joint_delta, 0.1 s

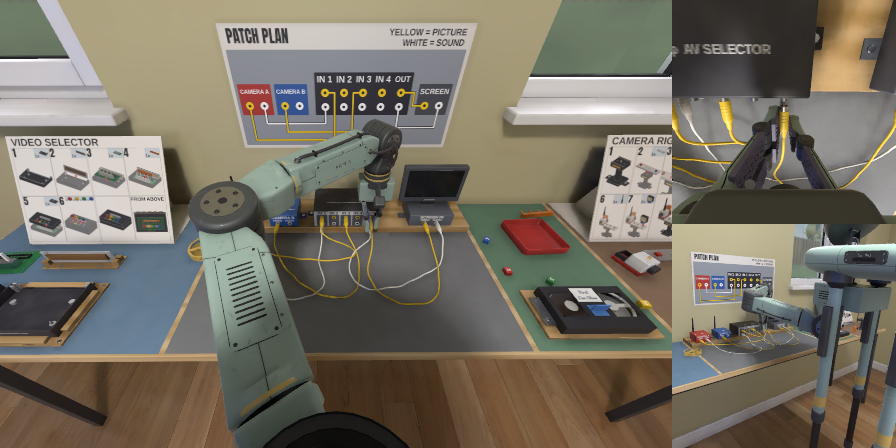R joints -32 100 88 83 -99 -92 -52, 801 -99 71, 2 0 -100, 1 -100 0, 11. Torso joints 574. Base. Head 0 41. Camera 240 0 552, 76 0 -66, 0 -100 0

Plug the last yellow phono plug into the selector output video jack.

R504508510490492509501489 T499
